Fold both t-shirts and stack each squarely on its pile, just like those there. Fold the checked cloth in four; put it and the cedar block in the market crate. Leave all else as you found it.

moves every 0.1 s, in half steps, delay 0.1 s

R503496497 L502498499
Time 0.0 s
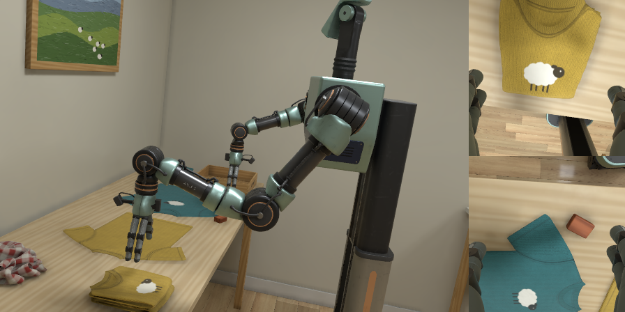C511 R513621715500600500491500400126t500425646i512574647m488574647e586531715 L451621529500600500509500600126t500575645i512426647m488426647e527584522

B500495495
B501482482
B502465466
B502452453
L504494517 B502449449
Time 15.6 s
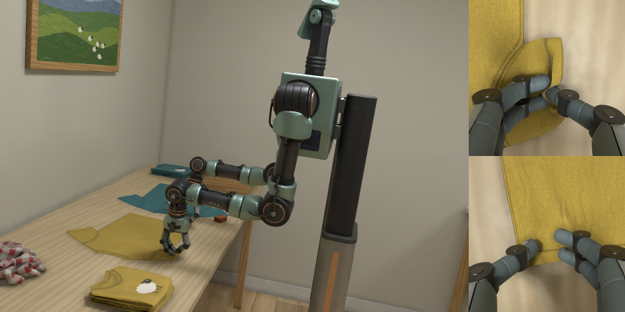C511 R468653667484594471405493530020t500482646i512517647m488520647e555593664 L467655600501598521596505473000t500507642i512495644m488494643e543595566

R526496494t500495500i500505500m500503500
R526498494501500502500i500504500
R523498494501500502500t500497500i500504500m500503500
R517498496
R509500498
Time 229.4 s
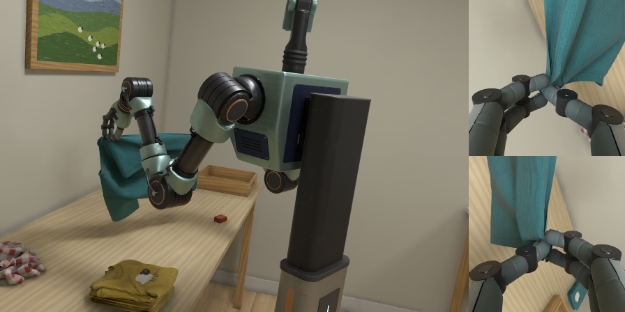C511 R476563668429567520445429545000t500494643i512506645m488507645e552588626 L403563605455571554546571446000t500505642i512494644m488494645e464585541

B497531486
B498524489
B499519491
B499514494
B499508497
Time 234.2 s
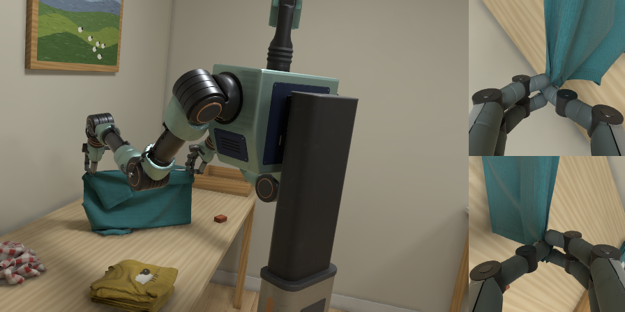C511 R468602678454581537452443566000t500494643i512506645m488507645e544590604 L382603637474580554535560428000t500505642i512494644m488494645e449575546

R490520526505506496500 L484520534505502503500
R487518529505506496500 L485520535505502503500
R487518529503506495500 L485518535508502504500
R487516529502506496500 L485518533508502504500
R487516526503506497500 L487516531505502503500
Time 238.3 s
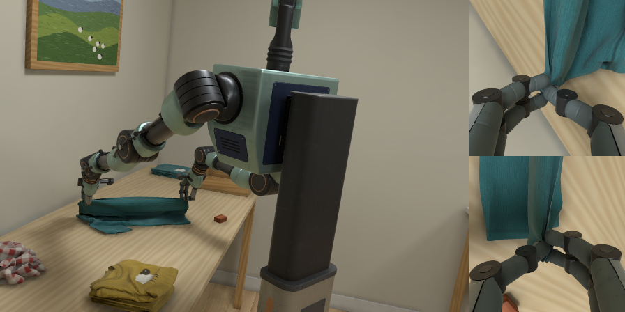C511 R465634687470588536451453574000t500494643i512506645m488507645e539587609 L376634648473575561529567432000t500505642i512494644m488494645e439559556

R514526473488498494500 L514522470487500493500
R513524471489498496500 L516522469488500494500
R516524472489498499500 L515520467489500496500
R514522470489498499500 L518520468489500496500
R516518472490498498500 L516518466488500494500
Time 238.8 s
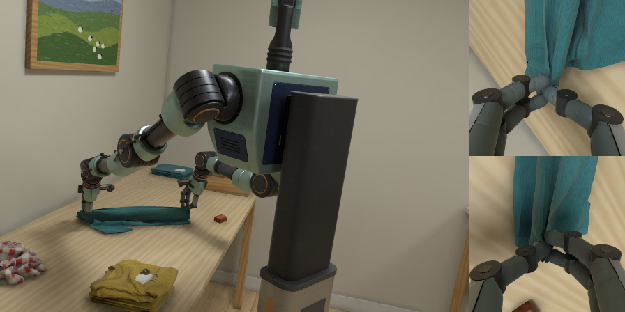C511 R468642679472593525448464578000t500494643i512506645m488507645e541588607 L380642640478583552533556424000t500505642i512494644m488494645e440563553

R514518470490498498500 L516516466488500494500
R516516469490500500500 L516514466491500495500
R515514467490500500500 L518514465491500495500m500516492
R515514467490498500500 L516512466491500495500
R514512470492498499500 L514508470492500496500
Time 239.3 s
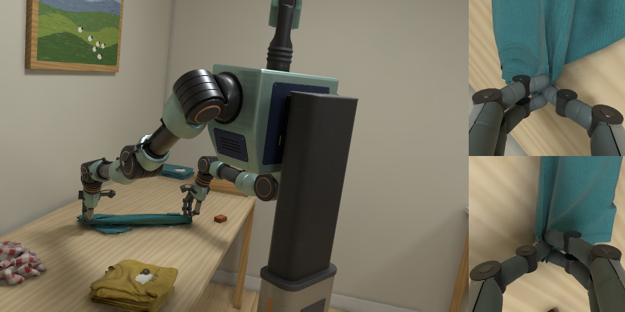C511 R471647671473595516447471580000t500494643i512506645m488507645e544590604 L383647632482588543535547419000t500505642i512494644m488494645e443569549

R514510473492498499500 L513508471492500496500
R512506477493498501500 L513506474493500498500i500515493
R510504481494500499500 L511504478494500499500
R509502485496500501500 L509502482496500498500
R506502488497500500500 L507500489
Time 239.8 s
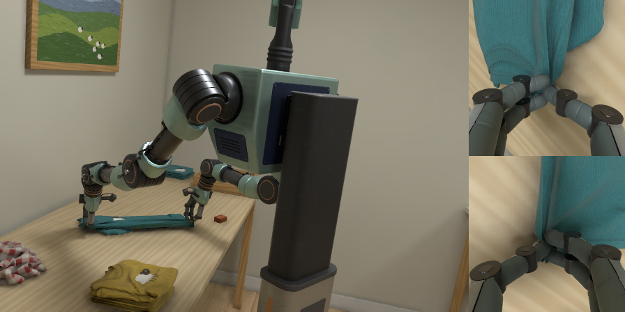C511 R474649665472596511447475581000t500494643i512506645m488507645e546591602 L386649627484591538536542417000t500505642i512495644m488494645e446574546

R505500493 L504500492497500500500
hold
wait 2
L502496499
hold
R502498499
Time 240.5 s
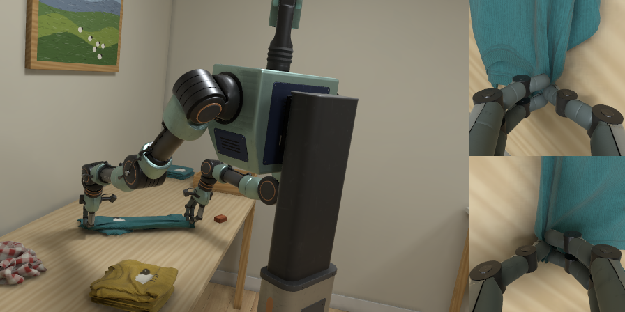C511 R474649665473596510447476581000t500494643i512506645m488507645e546592601 L386649626484591537536541416000t500505642i512495645m488494645e446574546

L502496499
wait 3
R502498496498498501500 L502496493
R505498493 L506496488499500498500
R507498489498498501500 L509498482
R509498485498498501500 L509498480496498498500
R507496484498496501500 L511498476494496499500
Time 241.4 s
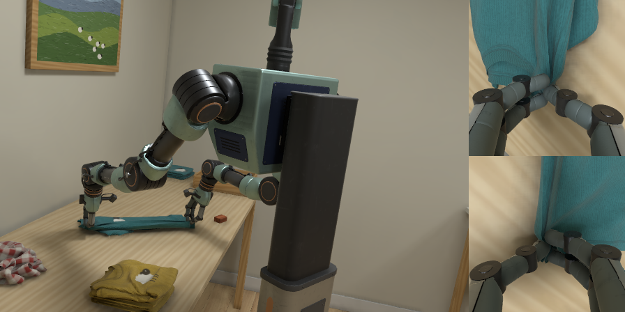C511 R475649663472596509446477581000t500494643i512506645m488507645e548592601 L387649624485592537537540416000t500505642i512495645m488494645e448576544

R509498482497496500500 L511496476496496498500
R509498482496496501500 L513498474496498498500
R507498484 L511498476496498498500
R507498484498498501500 L511500476493498498500
R509498482497496503500 L511498476495498497500
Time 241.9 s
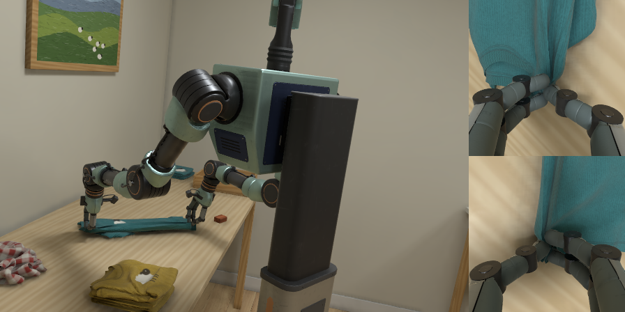C511 R477649660471596506444478580000t500494643i512506645m488507645e549593599 L390649618485593533540536415000t500505642i512494645m488494645e451580541

R509498482 L511498476496498498500
R507498487498498501500 L512498477496496498500
R506498488497498500500 L509498482
R505498491 L506498488497498500500
R503498495498498501500 L502498493497500500500
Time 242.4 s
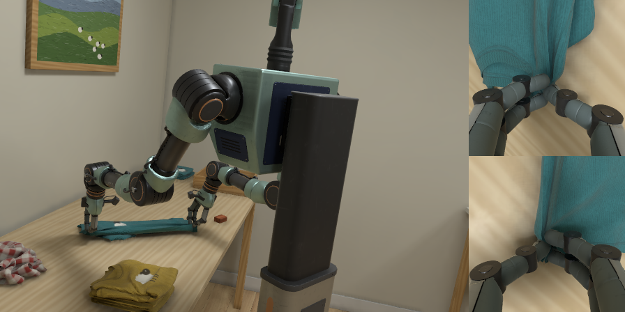C511 R478649656470595503442479579000t500494643i512506645m488507645e551594596 L392649613486595528542532415000t500505642i512495645m488494645e453583537

hold
hold
hold
hold
R501494502502500499500 L500494500
R499492506502502499500 L498492504503500500500
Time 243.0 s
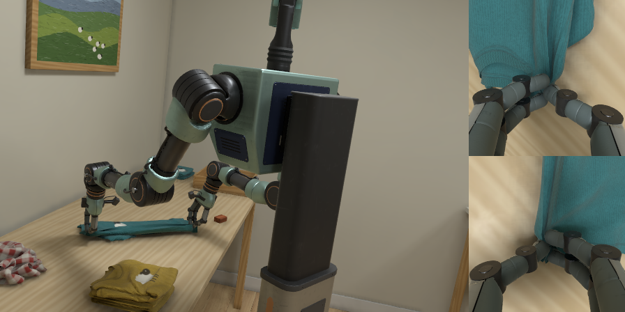C511 R478649655469595502441479578000t500494643i512506645m488507645e552594596 L392649612486595527542531415000t500505642i512495645m488494645e453583537

R496488511504502499500 L496488511504502502500
R494484512504502499500 L494484512504502502500
R493480516504504499500 L494478518504502502500
R491476520506506498500 L491476520505504503500
R489472524509506498500 L489472524505504503500
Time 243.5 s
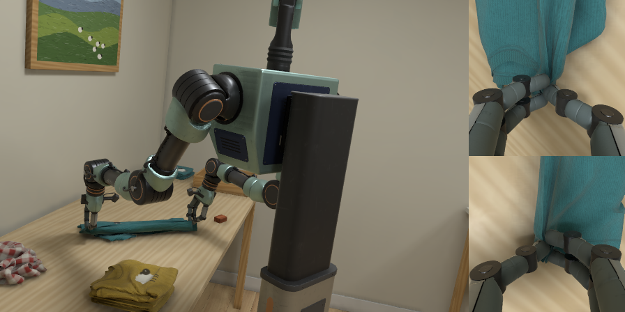C511 R477646659471595506443477579000t500494643i512506645m488507645e549593598 L391645616486594531541534415000t500505642i512495645m488494645e452581539

R489470527509506498500 L487468526507504502500
R487468529509506498500 L489466527508504504500
R487468529510504500500 L489466527508502504500
R489466527510504500500 L490462529508502504500
R489466527511504501500 L489462527508502504500
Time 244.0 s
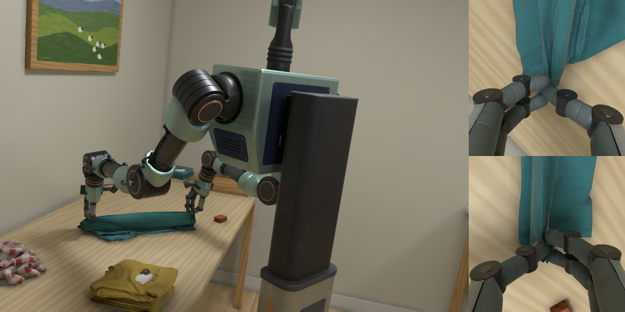C511 R474639666473595514446473580000t500494643i512506645m488507645e545591600 L388639623484592536537540416000t500505642i512495645m488494645e450579542

R489466527511504501500 L489464527508502504500
R489466527513502503500 L489462527508502504500
R489464527514502501500 L489460524508500504500
R489468524514502504500 L490462523508500504500
R489466524514502504500 L489462524509500505500
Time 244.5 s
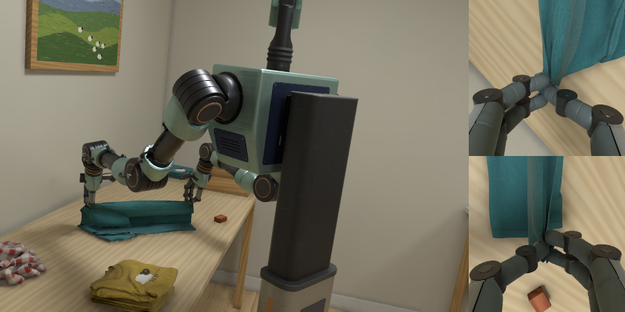C511 R470630674472592526449463578000t500494643i512506645m488507645e541590603 L384629631482588543535547419000t500505642i512495645m488494645e447575546

R490466526514500504500 L489462527509500505500
R490466526511500504500 L490464526509498505500
R490470526511500504500 L489466527511498504500
R490472526509500505500 L489468527511500504500
R490472526509500505500 L487468529509500505500
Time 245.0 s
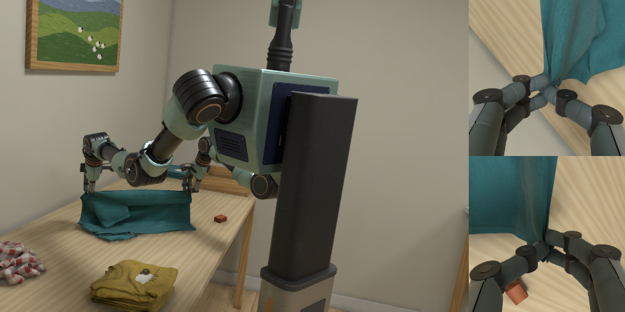C511 R467623681469588535451454574000t500494643i512506645m488507645e540589605 L381621638478584550534554423000t500505642i512495645m488494645e446572548

R490474526508502504500 L487468529509500505500
R490474523507502502500 L487468531512500506500
R490474523507500502500 L487470531512500506500
R492478522505500503500 L486472530511500504500
R491480520505500503500 L489476527509500505500
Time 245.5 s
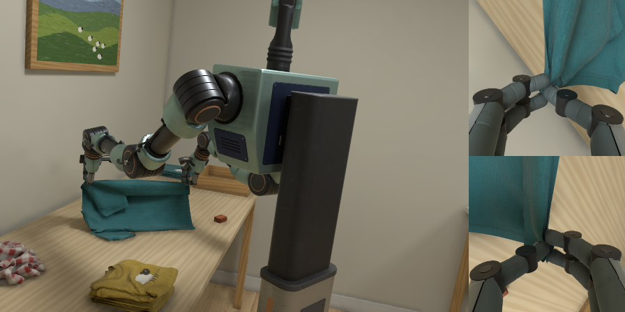C511 R464616688467585541453447571000t500494643i512506645m488507645e538587608 L377613646475578558531563429000t500505642i512495645m488494645e444567552

R492480519505500503500 L489478524509500505500
R494484515505500503500 L492482522508500504500
R496486511 L493484516507500502500
R498490507503502500500 L496488511504500502500
R499492506 L498490507
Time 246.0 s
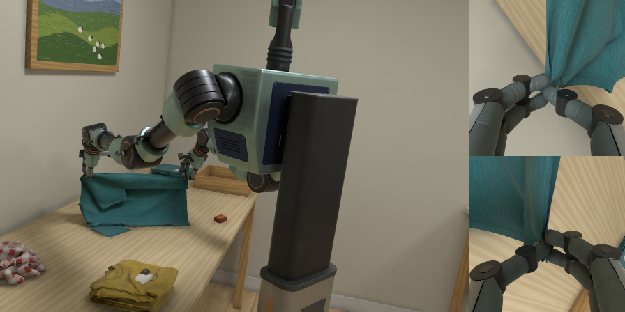C511 R462613693464582544454444569000t500494643i512506645m488507645e537585612 L374608653473573563529569433000t500505642i512495645m488494645e441562555

R501496502501500502500 L500492503501500502500
hold
hold
hold
hold
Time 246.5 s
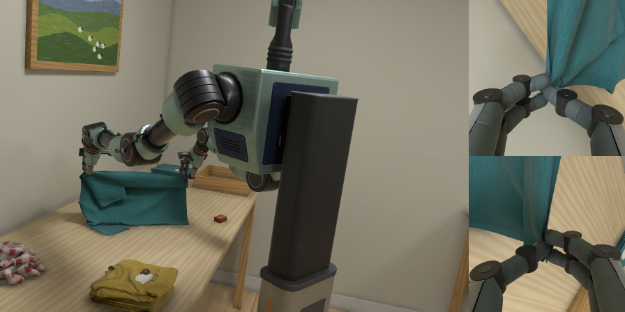C511 R462612694464582545455443568000t500494643i512506645m488507645e536585612 L373607655472572564529570434000t500505642i512495645m488494645e441561556

hold
L502498496
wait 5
R502500496 L503500495
R502504496 L504504492
R504508492 L505508491
R505510491 L507510489499500498500
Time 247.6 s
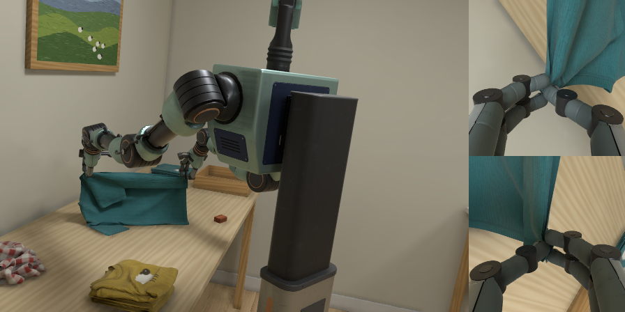C511 R462613693464582545455443568000t500494643i512506645m488507645e537585611 L374609654472572564529570434000t500505642i512495645m488494645e441562555

R506512488499500498500 L507514487
R507514487 L507516484497500500500
R509516482499500498500 L509516480496500498500
R511516478496498498500 L512516477493500498500
R511514476495498497500 L514516473491500495500
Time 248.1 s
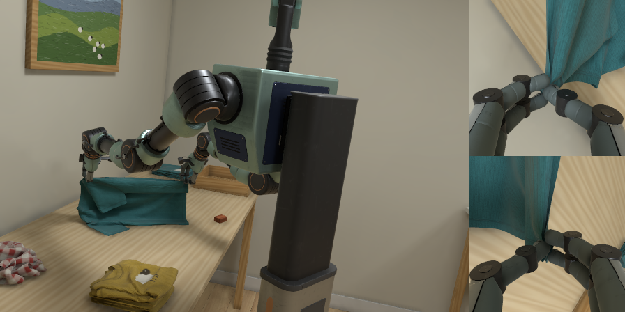C511 R463617690465583543454445569000t500494643i512506645m488507645e538587608 L376613650473574561530567432000t500505642i512495645m488494645e443565553

R513514471492500496500 L514514470488500494500
R513514469491500495500 L513512469488500494500
R515512467491498495500 L515512467486500496500
R516512469489498496500 L515512467488500494500
R517512471489500496500 L516512469488500494500
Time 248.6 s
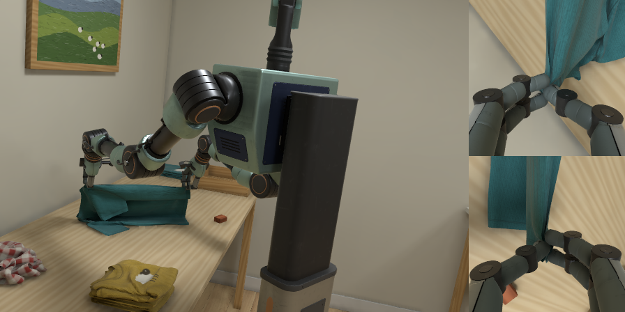C511 R466621682468588536451452573000t500494643i512506645m488507645e540588605 L379618642477582553533557425000t500505642i512495645m488494645e445569551

R516514472489500496500 L514516470489500496500
R513514471489498496500 L513514471492500496500
R513514471490498498500 L513518469492500496500
R513516471492498499500 L513518469493500498500
R513518471490498498500 L514520470493500498500
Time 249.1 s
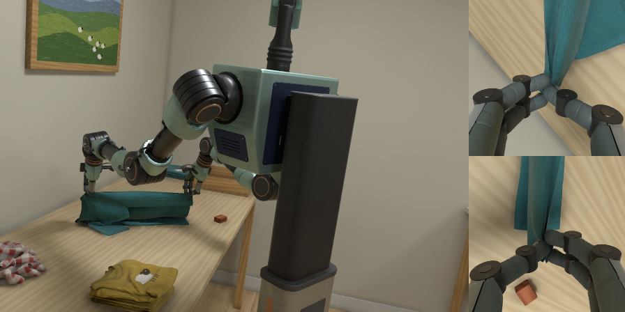C511 R470626675470591528449460576000t500494643i512506645m488507645e542590602 L382623635480587546535550421000t500505642i512495645m488494645e447573548

R513518474490498498500 L514520473495500497500
R514520476489498499500 L513520474495500497500
R514520476490498500500 L513522474493500498500
R512520477490498500500 L511522476492500496500
R512522477490498500500 L512522477492500496500
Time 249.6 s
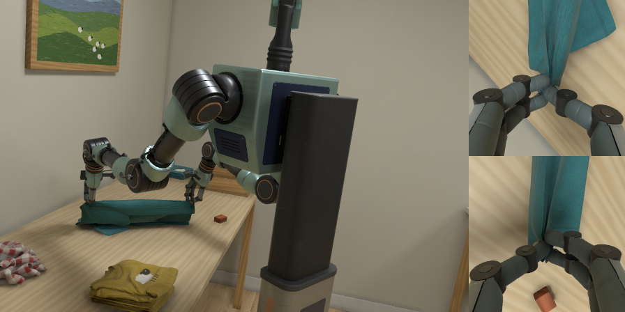C511 R473631668470594519447467579000t500494643i512506645m488507645e545591601 L385629628482590541536544418000t500505642i512495645m488494645e449576545

R512526477490498498500 L511524476492500496500
R511526476492500499500 L512526477493500498500
R510526477493500501500 L510526477493500498500
R511524478493498501500 L511526478493500498500
R512524480493498501500 L509524480495500497500
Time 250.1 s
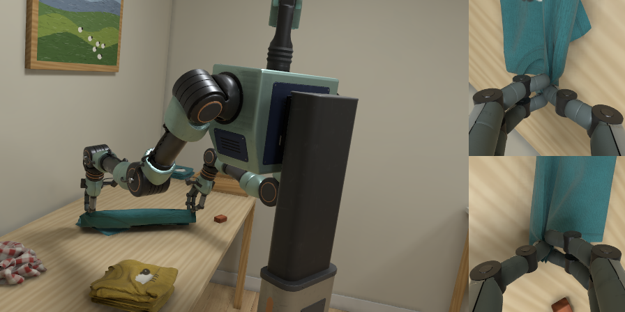C511 R475638663470595511446474580000t500494643i512506645m488507645e547592599 L388636623484593535537538415000t500505642i512495645m488494645e450578543

R512522483493498501500 L510526481495500497500
R509518485 L507522484496500498500
R507516487496500501500 L507520487496500498500
R506514488 L506516488
R505512491498500501500 L504514489497500500500
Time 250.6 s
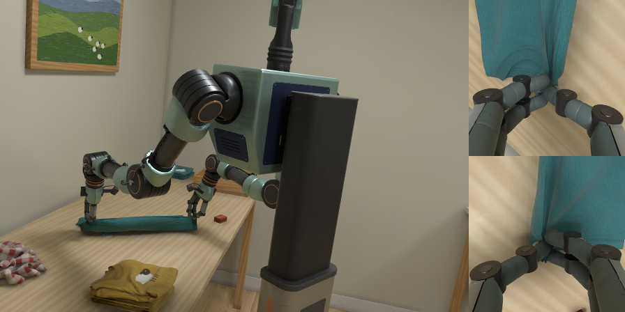C511 R477644659470595507446477581000t500494643i512506645m488507645e550593597 L389642619486594531538534414000t500505642i512495645m488494645e450579541

R504508492 L504510492
R503504495498500501500 L503504495
L502502496499500498500
hold
L502498499500500500500
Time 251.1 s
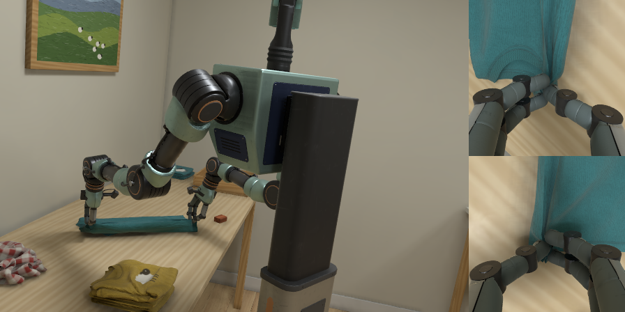C511 R477645658469595506446477581000t500494643i512506645m488507645e551593597 L390644618487595530538533413000t500505642i512495645m488494645e450579541

L503498497
hold
hold
hold
R505500496 L502498496
R505500493 L502500493
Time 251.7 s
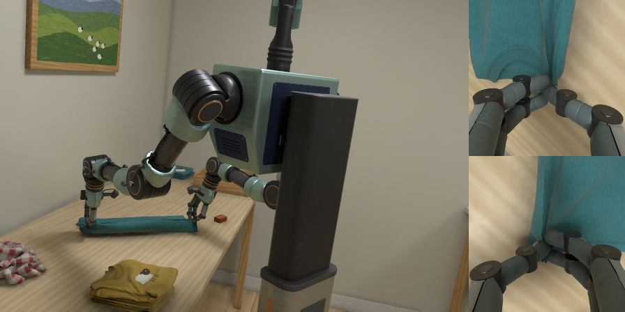C511 R477645658469595506446477581000t500494643i512506645m488507645e551594597 L390644618487594530538533414000t500505642i512495645m488494645e450579541

R507502489497498500500 L504502489497500500500
R509502485496498501500 L507502487
R510504481 L509504482496500498500
R511504478497500503500 L511506478496500498500
R512504477495498504500 L510506477496500498500
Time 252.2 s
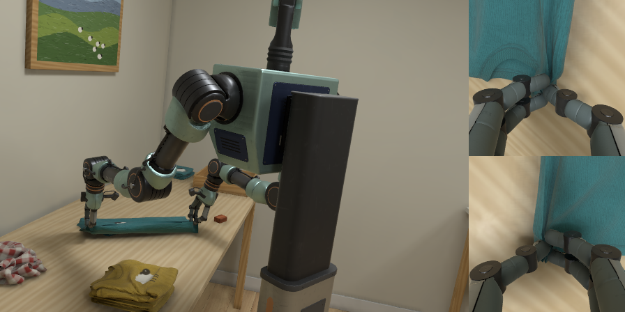C511 R479647654468595504446479581000t500494643i512506645m488507645e553594594 L391645614488595528538530413000t500505642i512495645m488494645e452581539

R514506476494498502500 L511508476496500498500
R512506477 L510506477496500498500
R511506476497500503500 L511508476
R511506476497500503500 L511506476497502500500
R512506477497500503500 L512506477
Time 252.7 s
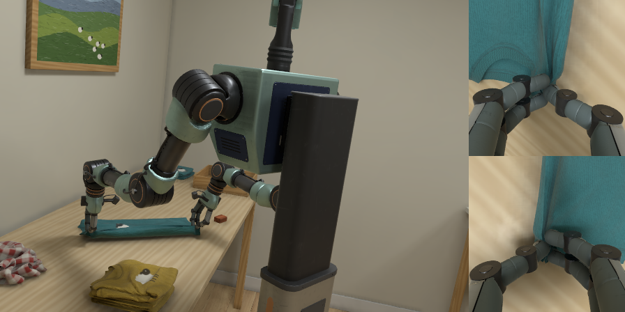C511 R481648649466594500446480582000t500494643i512506645m488507645e556595591 L393648609489596525539527412000t500505642i512495645m488494645e453583536

R511504478497500503500 L511504478497500500500
R512506477496498501500 L511506476
R512506477496498501500 L511508476499500498500
R512506477495500504500 L511508476499500498500
R511506476 L511506478497500500500
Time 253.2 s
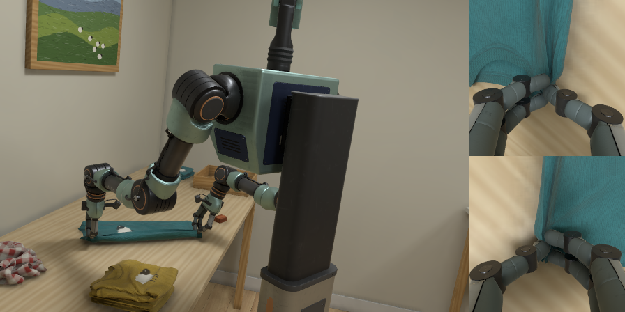C511 R484650642464593496445482582000t500494643i512506645m488507645e560596587 L396650603490597523538525411000t500505642i512495645m488494645e457587531

R511506478497498503500 L511506478497500500500
R509506480 L510506481
R509504485498500501500 L507506484499500498500
R506502488 L506504488
R505502491498500501500 L504502489497500500500
